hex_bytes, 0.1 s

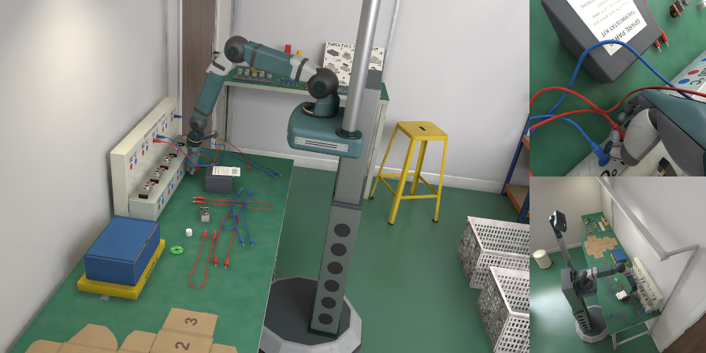R -242 990 1907, -19 74 65, -7 65 -76, 9, tips 17 30 106, 18 64 107, 7 43 74. Base. Camera 1824, 4 47 88, 100 -8 0

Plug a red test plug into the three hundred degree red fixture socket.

82A801805804811815E87800800800800800800800800800800800800
